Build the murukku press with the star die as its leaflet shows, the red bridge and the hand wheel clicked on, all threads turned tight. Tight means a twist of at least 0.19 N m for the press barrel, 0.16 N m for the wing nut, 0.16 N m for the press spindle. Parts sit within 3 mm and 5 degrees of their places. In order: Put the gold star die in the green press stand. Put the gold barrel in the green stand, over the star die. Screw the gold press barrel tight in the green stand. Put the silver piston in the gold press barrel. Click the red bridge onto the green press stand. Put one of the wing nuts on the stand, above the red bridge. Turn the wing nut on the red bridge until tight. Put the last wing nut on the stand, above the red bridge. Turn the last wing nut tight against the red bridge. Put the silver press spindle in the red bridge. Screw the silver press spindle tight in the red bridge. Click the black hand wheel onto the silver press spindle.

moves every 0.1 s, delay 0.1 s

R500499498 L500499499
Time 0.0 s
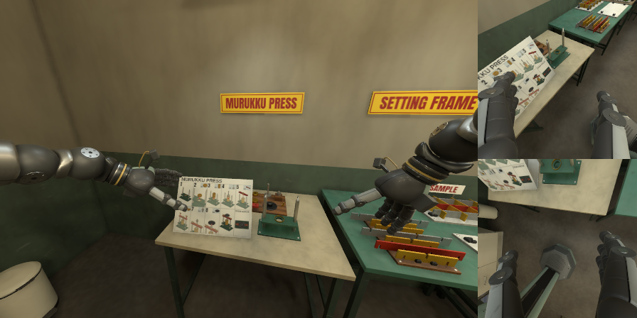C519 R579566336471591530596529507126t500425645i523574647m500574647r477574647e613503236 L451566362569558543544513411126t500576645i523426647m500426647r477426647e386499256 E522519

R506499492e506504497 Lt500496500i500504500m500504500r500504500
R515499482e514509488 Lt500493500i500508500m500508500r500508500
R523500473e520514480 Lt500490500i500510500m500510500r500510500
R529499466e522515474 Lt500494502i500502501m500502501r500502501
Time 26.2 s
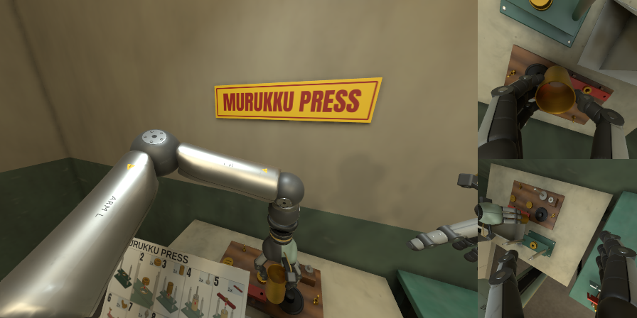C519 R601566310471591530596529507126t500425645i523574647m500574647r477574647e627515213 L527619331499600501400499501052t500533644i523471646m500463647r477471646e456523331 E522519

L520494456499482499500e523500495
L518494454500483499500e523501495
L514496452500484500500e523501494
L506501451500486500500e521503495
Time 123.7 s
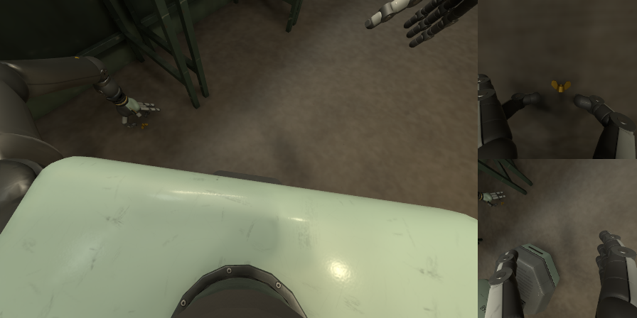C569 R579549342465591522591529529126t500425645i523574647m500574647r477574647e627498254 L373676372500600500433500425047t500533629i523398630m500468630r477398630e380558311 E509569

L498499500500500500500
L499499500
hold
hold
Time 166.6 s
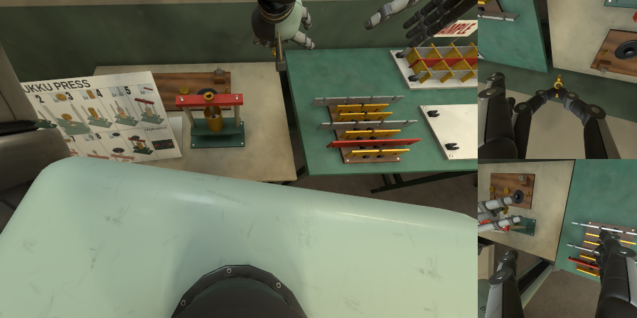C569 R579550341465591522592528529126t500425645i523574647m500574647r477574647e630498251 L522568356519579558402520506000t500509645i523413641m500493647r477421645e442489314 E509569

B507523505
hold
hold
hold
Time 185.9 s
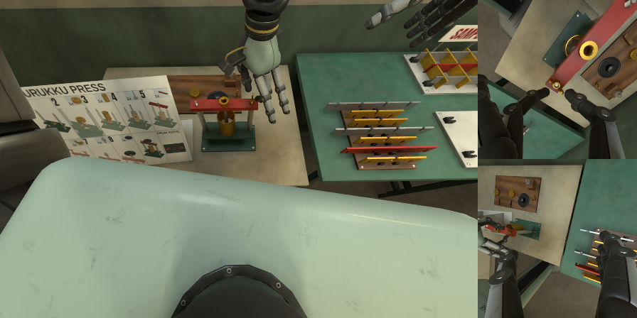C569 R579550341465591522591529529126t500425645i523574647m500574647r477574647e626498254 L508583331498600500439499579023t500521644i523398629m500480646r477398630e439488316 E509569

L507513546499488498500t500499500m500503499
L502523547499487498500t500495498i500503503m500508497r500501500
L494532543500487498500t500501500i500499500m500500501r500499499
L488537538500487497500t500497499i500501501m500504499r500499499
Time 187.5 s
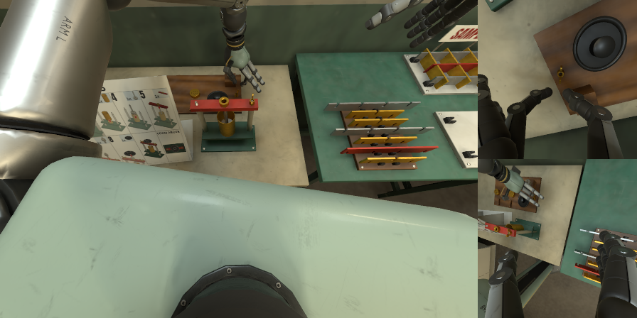C569 R579550341465591522591529529126t500425645i523574647m500574647r477574647e626498253 L499627386505600497411506545015t500518645i523398629m500484647r477401632e448527335 E509569

hold
L498500500
hold
hold
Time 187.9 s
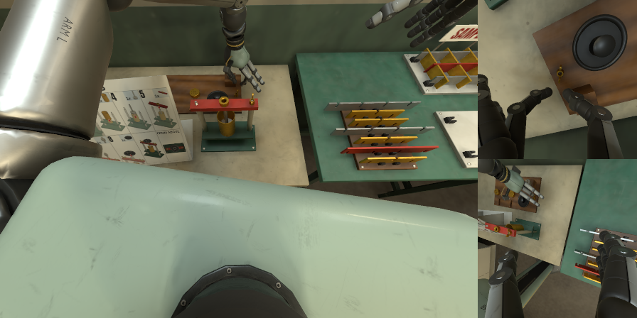C569 R579549341465591522591529529126t500425645i523574647m500574647r477574647e626498253 L499627387505600497411506545015t500518645i523398629m500484647r477401632e448528335 E509569

hold
L499507498500499500500
L498515497
L498520497
L498520498t500498500m500502500r500496497
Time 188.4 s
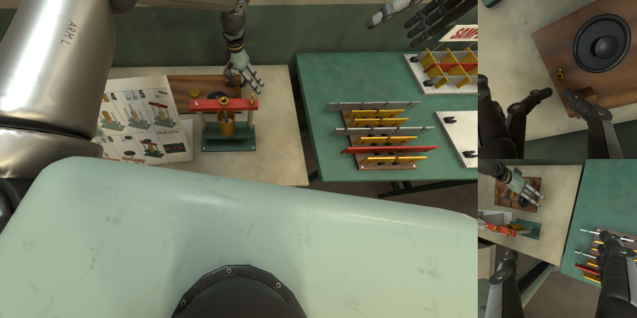C569 R579549341465591522591529529126t500425645i523574647m500574647r477574647e626498253 L499631386505600497411506545015t500518645i523398629m500484647r477401632e448530336 E509569

L498517498t500494500m500505500
L499512498500499500500
L499506499t500494500m500505500
L499502499500500500500t500494500m500505500
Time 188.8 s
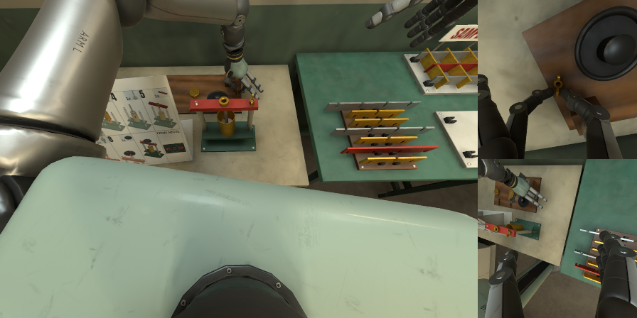C569 R579549341465591522591529529126t500425645i523574647m500574647r477574647e626498253 L498638386505600497410506544008t500514645i523398629m500488647r477398630e448535336 E509569

L499499499t500494500m500505500
Lt500495500m500505500
Lt500497498i500501501m500506497r500501501
Lt500493496i500505504m500512494r500504504
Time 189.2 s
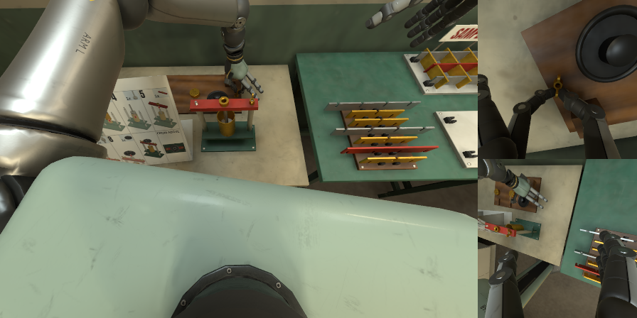C569 R579549341465591522591529529126t500425645i523574647m500574647r477574647e626498253 L498639386505600497410506544001t500509646i523398629m500491648r477397629e448535336 E509569

L499498499t500490494i500506505m500517491r500506505
L499494498i500506505m500516492r500507506
L497487496500498500500t500489495i500506505m500516492r500508506
L492475487500491500500i500507505r500506504
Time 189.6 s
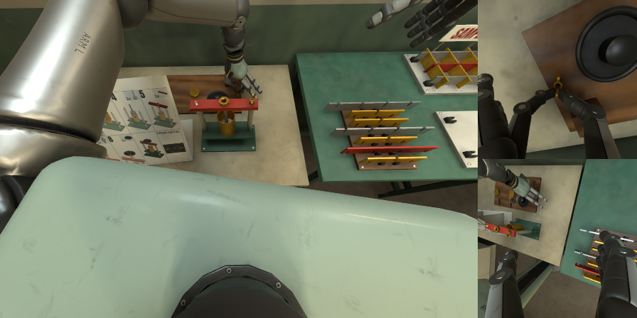C569 R579549341464591522591529529126t500425645i523574647m500574647r477574647e626498253 L498638386505600497410506544000t500509645i523403634m500492646r477404635e448535336 E509569

L486465477500484500500i500507505e467476496
L481459470500480500500i500507504r500505503e460472493
L479457466500478500500i500507504r500506503
L480458466500476500500i500507504r500506503
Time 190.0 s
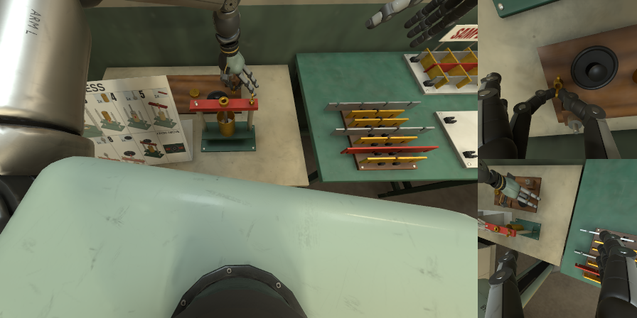C569 R579550341464591522591529529126t500425645i523574647m500574647r477574647e626498253 L493625377505600499403505525000t500509645i523411639m500492646r477411640e435525334 E509569

L480458466499473500500i500507504r500505503
L480458466499470500500i500506503r500505503e468476483
L479458465499466500500e471468478
L479459464499464500500e475466475
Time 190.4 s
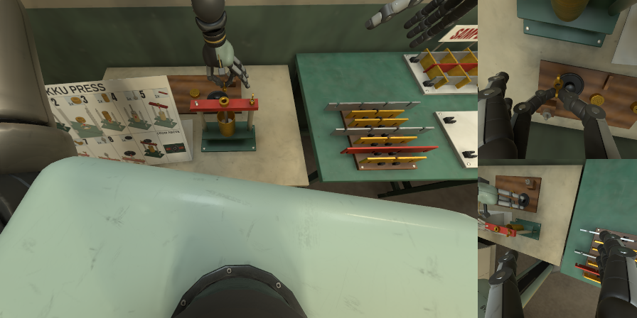C569 R579550341464591522591529529126t500425645i523574647m500574647r477574647e627498253 L485607363506600502401506485000t500509645i523419644m500492646r477418643e417515328 E509569

L479459464499462500500i500502501m500517492r500501500e477465471
L478461462499464500500e477470470
L476466461499469500500e476474468
L476476461499478500500r500502500e475483472
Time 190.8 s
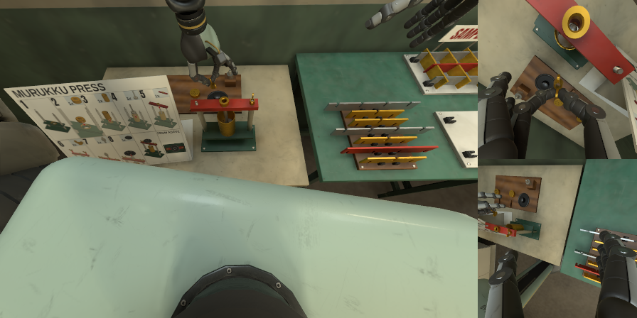C569 R579550341464591522591529529126t500425645i523574647m500574647r477574647e627498253 L476590348504600505423506437000t500509645i523422645m500492646r477421645e405501316 E509569

L477487464499486500500e476493477
L484496475499493500500e483500487
L491500486
L496501493
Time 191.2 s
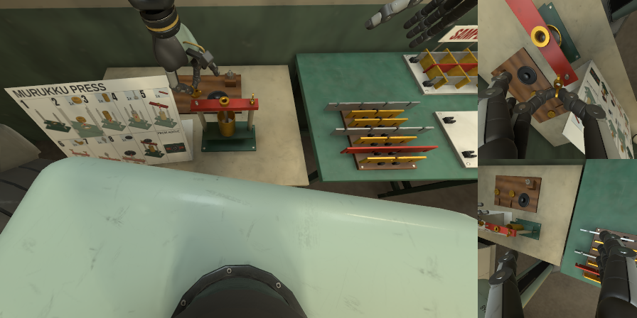C569 R579550341465591522591529529126t500425645i523574647m500574647r477574647e627498254 L467583334504600506440507420000t500509645i523422645m500492646r477423645e395497306 E509569

L498501496
L498500497
hold
L499500498
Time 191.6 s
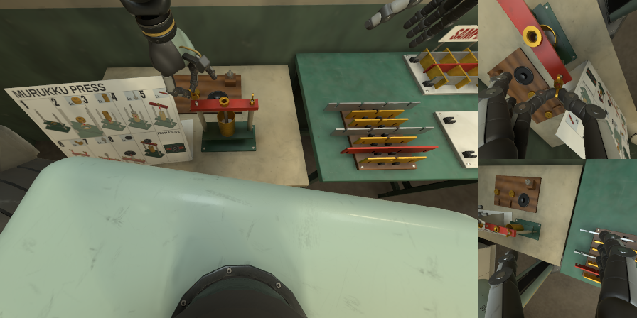C569 R579550341465591522591529529126t500425645i523574647m500574647r477574647e627498254 L465584332503600505440506420000t500509645i523422645m500492646r477423645e393498305 E509569

L499500498
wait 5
L500499499
hold
hold
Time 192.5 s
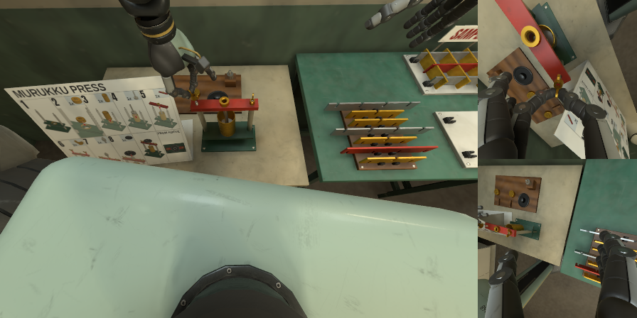C569 R579550341465591522591529529126t500425645i523574647m500574647r477574647e627498254 L465584332503600505440506420000t500509645i523422645m500492646r477423645e393498305 E509569

hold
L500501498
L501503498
L501504498500499500500
L500504498
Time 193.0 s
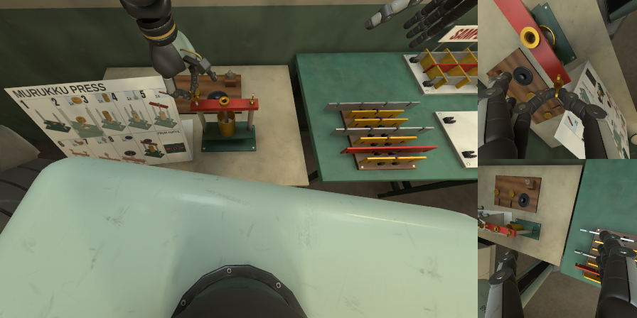C569 R579550341465591522591529529126t500425645i523574647m500574647r477574647e627498254 L466585332503600505440506420000t500509645i523422645m500492646r477423645e394498305 E509569

L500504499
L500504499
L499504499
L499504499
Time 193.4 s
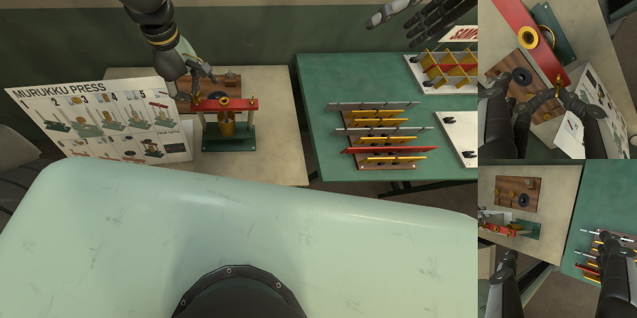C569 R579550341465591522591529529126t500425645i523574647m500574647r477574647e627498254 L466587332503600505441506420000t500509645i523422645m500492646r477423645e394499306 E509569

L500504499
L500504499
L499499499
hold
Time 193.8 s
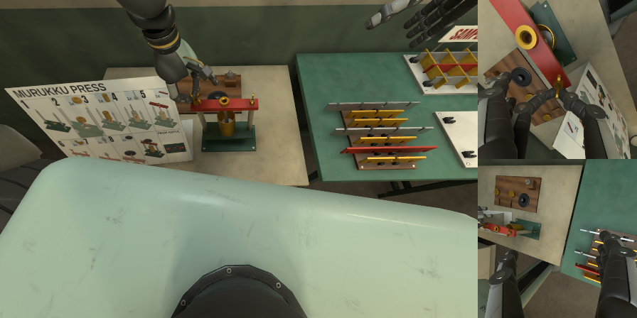C569 R579550341465591522591529529126t500425645i523574647m500574647r477574647e627498254 L466588332503600505441506420000t500509645i523422645m500493646r477423645e394500307 E509569

hold
hold
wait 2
L501500501500516500500
L502500502501530500500t500493497m500513494
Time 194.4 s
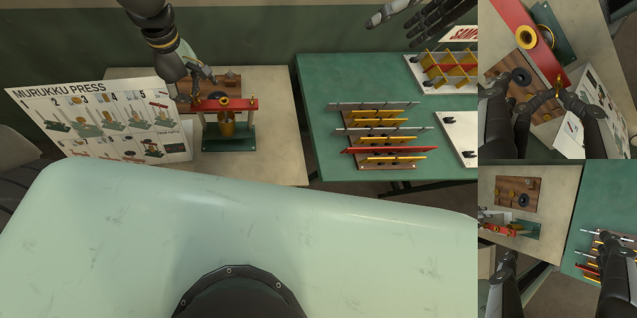C569 R579550341465591522591529529126t500425645i523574647m500574647r477574647e627498254 L466588332503600505438506421000t500509645i523422645m500493646r477423645e394500307 E509569

L501499502501523500500t500497499m500504498
Lt500500499m500499500
L500500500t500500499
Lt500500499m500499500
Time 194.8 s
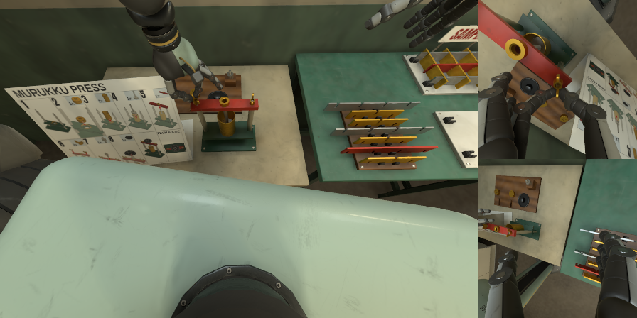C569 R579550341465591522591529529126t500425645i523574647m500574647r477574647e627498254 L466588332504600504420506441001t500510645i523422645m500491647r477423645e394500307 E509569

Lt500501500m500499500
Lt500503500i500497499m500497500r500497499
Lt500506500i500490495m500494500r500490495
Lt500506500i500486492r500486493
Lt500504500i500486492r500486492
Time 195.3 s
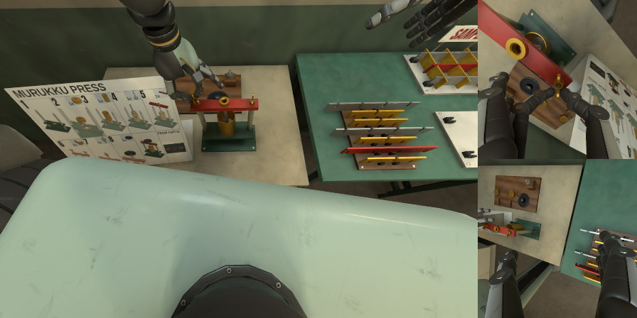C569 R579550341465591522591529529126t500425645i523574647m500574647r477574647e627498254 L466588332504600504420506440009t500515645i523416643m500487647r477417642e394500307 E509569

L500499499t500501500i500488491r500488492
L503497503499500501500t500503500i500490492m500496500r500489492
L507496509498500502500t500506500i500492494m500493500r500492493
L511498512498498503500t500510500m500490500r500495496e522492510
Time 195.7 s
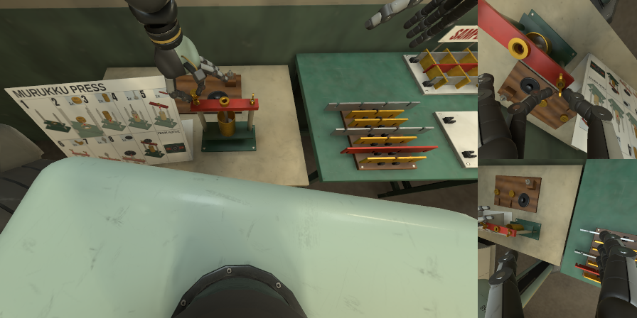C569 R579550341465591522591529529126t500425645i523574647m500574647r477574647e627498254 L467587334503600503420505440017t500518645i523401632m500484647r477401632e395500308 E509569

L514500512498496502500t500509500m500492500e524493511
L517500508499495502500t500506499i500499499r500497497
L518500503499495501500r500498498
L516500497500495501500m500499500
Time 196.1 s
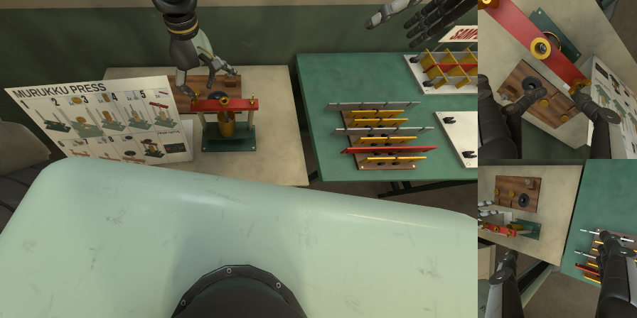C569 R579550341465591522591529529126t500425645i523574647m500574647r477574647e627498254 L473587338499600501424500436038t500531645i523398630m500475647r477399630e405497312 E509569

L514500489500495500500t500498499r500498498
L509499483500495500500
L502499481500495499500t500498500
L494500483500495499500
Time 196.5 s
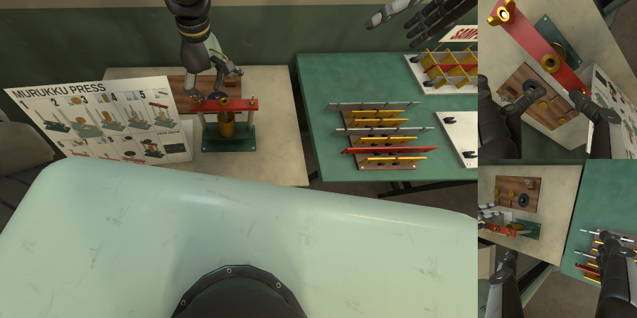C569 R579550341465591522591529529126t500425645i523574647m500574647r477574647e626498253 L478587334499600501428499431035t500527644i523397629m500474647r477399631e409496314 E509569

L487501487500494500500t500501501
L483501492500495500500r500497497
L481500497500495500500t500504502
L482500504500495500500e487502494
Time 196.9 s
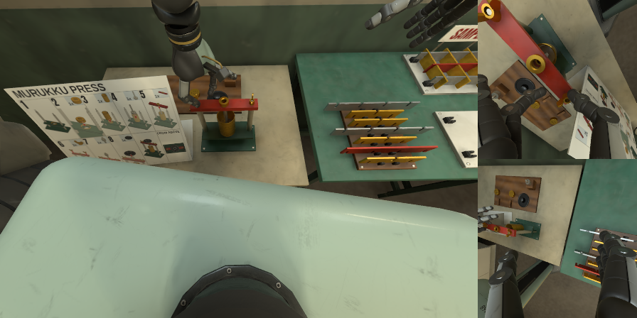C569 R579550341464591522591529529126t500425645i523574647m500574647r477574647e626498254 L473588330499600501433500425033t500526644i523397629m500474647r477399631e404497312 E509569

L485500509500495500500e492501495
L490499514500495500500t500502501e498497496
L495500516500496500500t500501500e505493497
L502499516e510493501
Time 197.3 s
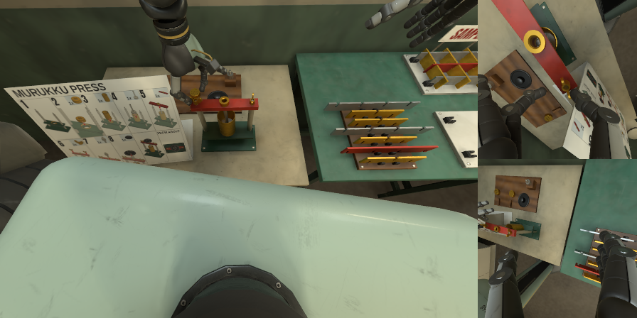C569 R579549341465591522591529529126t500425645i523574647m500574647r477574647e627498254 L468587335499600500439500420038t500530646i523397629m500474647r477399631e401497310 E509569

L508499513t500498499
L513500508t500496499
L516500503t500495499
L516499497t500494499
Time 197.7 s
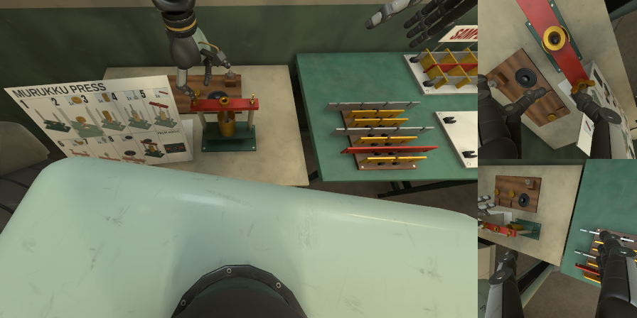C569 R579550341465591522591529529126t500425645i523574647m500574647r477574647e627498254 L472588340499600500440499420040t500532646i523397629m500474647r477399631e405495311 E509569

L515499490t500494499
L510499485
L505500482500499500500
L498500481
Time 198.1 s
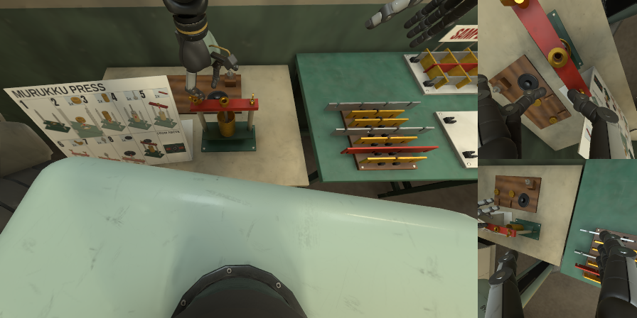C569 R579550341465591522591529529126t500425645i523574647m500574647r477574647e626498253 L477587336499600500440500420032t500525644i523397629m500474647r477399631e409494313 E509569

L492500483e491499495
L487500488t500503500e488500494
L483500493t500504501e486502493
L482500499t500506501e486504494
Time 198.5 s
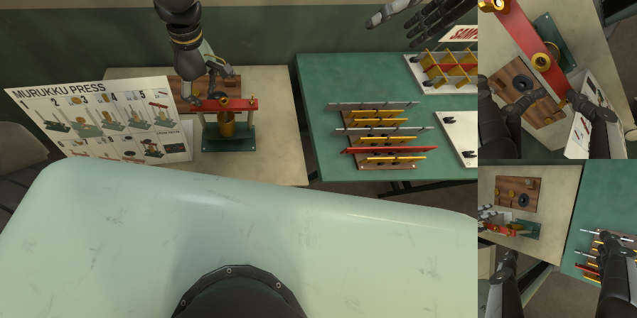C569 R579550341464591522591529529126t500425645i523574647m500574647r477574647e626498254 L474588331499600500440500420031t500523644i523397629m500474647r477399631e406494311 E509569

L483500505t500506501e489504496
L487500511t500505501e494503499
L492500516t500504501
L499500516
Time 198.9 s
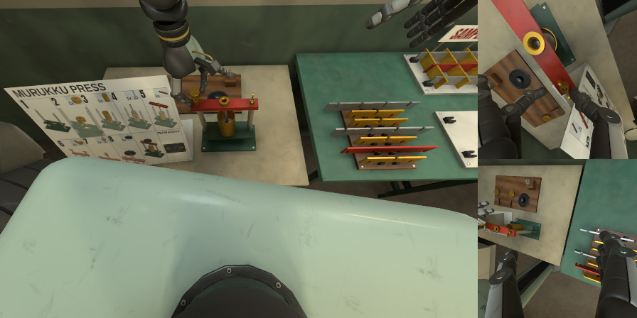C569 R579549341465591522591529529126t500425645i523574647m500574647r477574647e627498254 L468588334499600500441500420037t500530645i523397629m500474647r477399631e401495309 E509569

L505499515t500499500
L511499511t500497499
L515499506t500496499
L516499500t500495499
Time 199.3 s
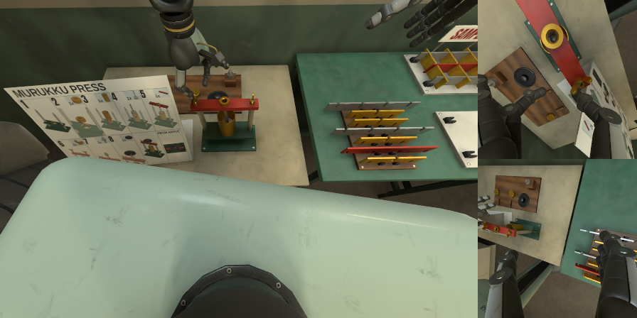C569 R579550341465591522591529529126t500425645i523574647m500574647r477574647e627498254 L471588340499600500441499420040t500533646i523397629m500474647r477399631e404496311 E509569

L516500494t500494499
L513500487t500495499
L509499483t500496499
L502499482e499497497
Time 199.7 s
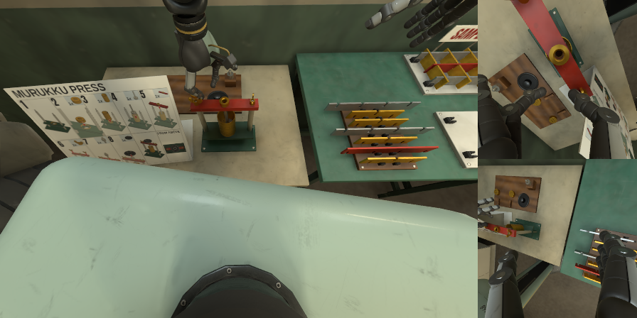C569 R579550341465591522591529529126t500425645i523574647m500574647r477574647e627498253 L477588337499600500440500420034t500526644i523397629m500474647r477399631e409495313 E509569

L496500482e494498496
L489500485t500502501e489501495
L485501490t500504501e486503495
L483501496e486503494
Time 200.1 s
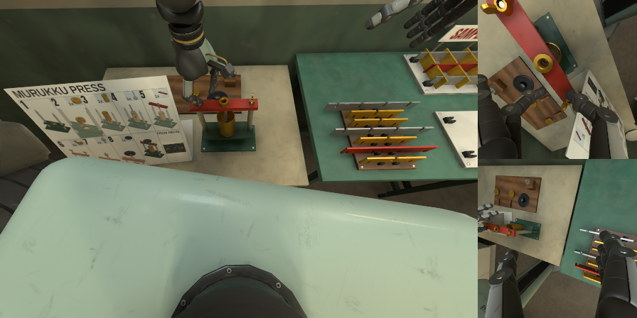C569 R579550341464591522591529529126t500425645i523574647m500574647r477574647e626498253 L475588331499600500440500420031t500523644i523397629m500474647r477399631e406494311 E509569

L482500502t500506502
L485499508
L489500513t500505501
L495500516
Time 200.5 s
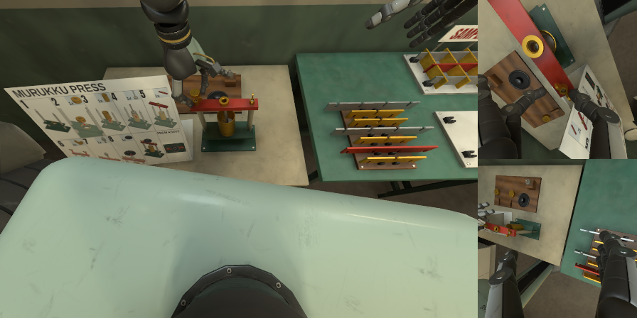C569 R579549341465591522591529529126t500425645i523574647m500574647r477574647e627498254 L469588333499600500441500420037t500529645i523397629m500474647r477399631e401496309 E509569

L501500516
L508499513t500498500
L513499509
L516499504t500495499
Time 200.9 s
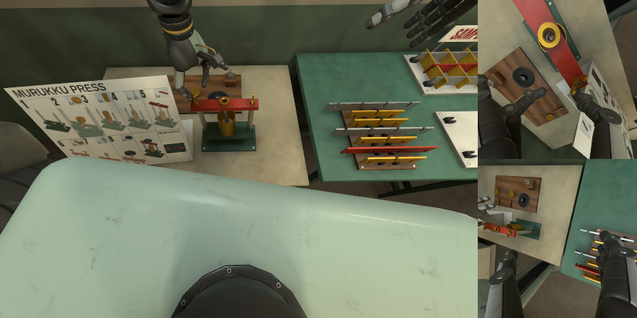C569 R579550341465591522591529529126t500425645i523574647m500574647r477574647e627498254 L470588339499600500441499420041t500533646i523397629m500474647r477399631e403496311 E509569

L516500498t500494499
L515500491t500494499
L512499485t500495499e507496501
L506499482e502496498
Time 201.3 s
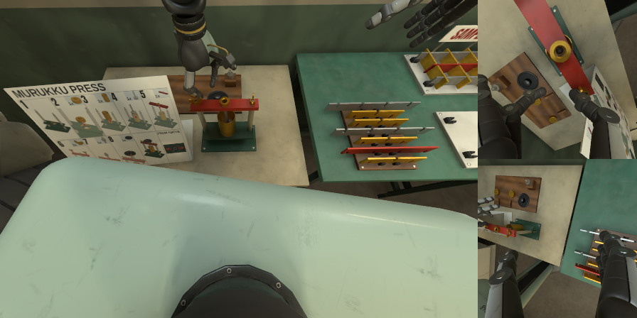C569 R579550341465591522591529529126t500425645i523574647m500574647r477574647e627498253 L476588338499600500440499420035t500527645i523397629m500474647r477399631e409496313 E509569

L500499481
L493500483
L487500487t500503501
L483500493t500504501
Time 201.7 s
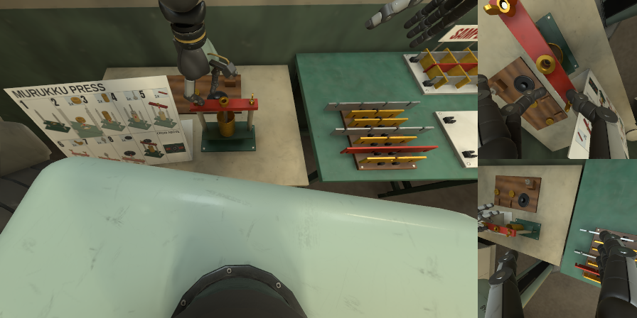C569 R579550341464591522591529529126t500425645i523574647m500574647r477574647e626498253 L475588332499600500440500420031t500523644i523397629m500474647r477399631e407494312 E509569

L483500498t500505501
L486500501t500506501
L490500503t500500501m500502500r500498498
L494500499t500496500m500505500
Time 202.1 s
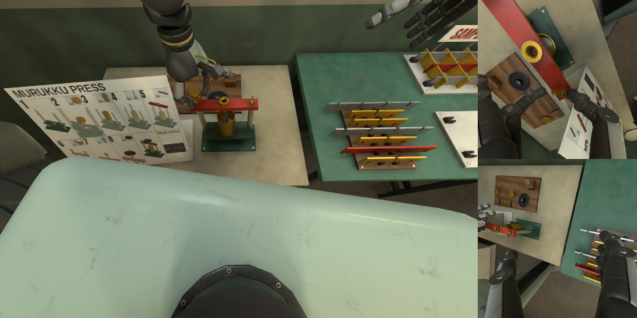C569 R579550341465591522591529529126t500425645i523574647m500574647r477574647e627498254 L470588331499600500441500420035t500527645i523397629m500474647r477399631e402496310 E509569

L496500495t500499500m500505500
L497499495t500499500m500501500
Lt500495499i500502501m500506498r500499499
Lt500491498i500506505m500511496r500501501
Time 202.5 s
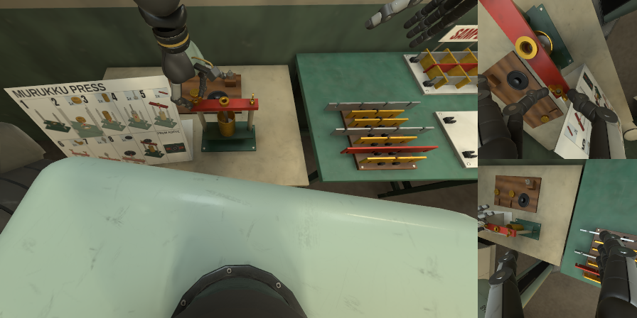C569 R579550341465591522591529529126t500425645i523574647m500574647r477574647e627498254 L468588330499600500441500420028t500525645i523398629m500478647r477400631e400496309 E509569

Lt500499500i500499499m500501500r500497497
L500500499500501500500t500501500
L500500499500507500500t500498499i500499499m500501500r500498498
L500499499500514500500t500493498i500505504m500510497r500501501e501497499
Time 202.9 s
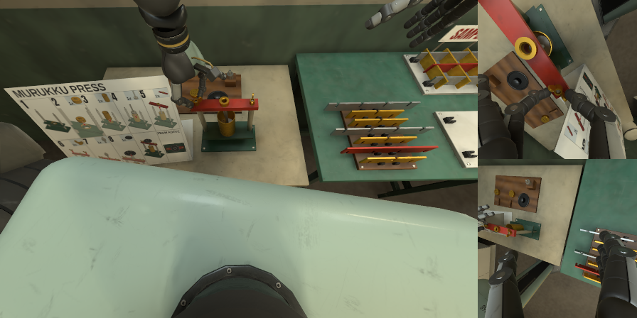C569 R579550341465591522591529529126t500425645i523574647m500574647r477574647e627498254 L469588330499600500439500421022t500522644i523398630m500482646r477400632e400496309 E509569

L499499499500518500500t500490497i500506505m500515495r500505504
L499499499500519500500t500492498i500506505m500509497r500506505
L500499499500518500500t500497500i500506505m500500501r500507505
L500499499500518500500t500501501i500507505m500497502r500503502
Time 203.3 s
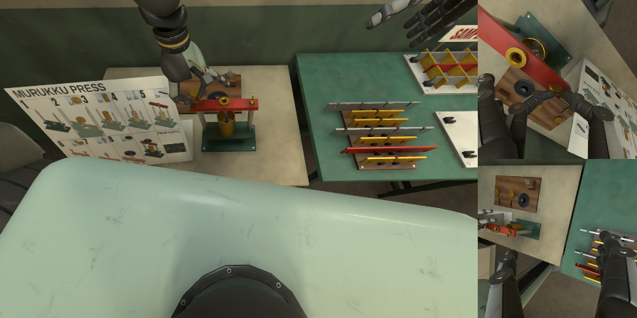C569 R579550341465591522591529529126t500425645i523574647m500574647r477574647e627498254 L468588330499600500421499439009t500516643i523404635m500489644r477406636e400496309 E509569

L499500499500519500500i500507504e501497499
L499500499500519500500t500499500i500503502m500500501
L499500499500518500500m500502500
L499500500500518500500i500498499m500501499
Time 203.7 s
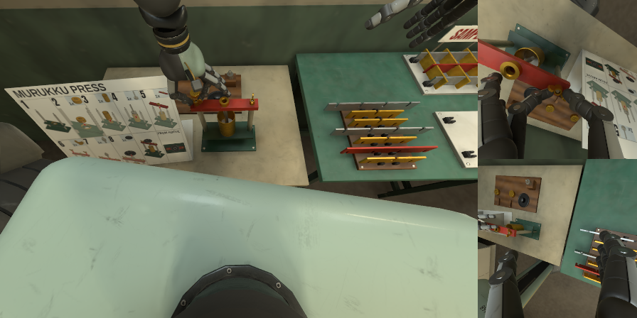C569 R579550341465591522591529529126t500425645i523574647m500574647r477574647e627498254 L469588330499600500407499464013t500518644i523411639m500486646r477408638e400495308 E509569

L499500500500519500500t500499500i500498498r500499499
L499500500500519500500i500496497m500500499
L499500500500518500500t500500501i500496497m500500501r500497498e501497498
L500500500500518500500i500496497r500497497
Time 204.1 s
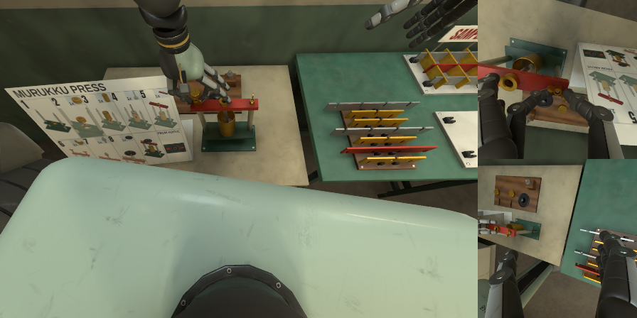C569 R579550341465591522591529529126t500425645i523574647m500574647r477574647e627498254 L468588330499600500400499491015t500518644i523408637m500485646r477407637e400495308 E509569

L500500500501514500500i500496498r500497498
L500500500500509499500t500501500i500497498m500498500r500497498
L499500500500499500500i500498499
Li500498498r500499499
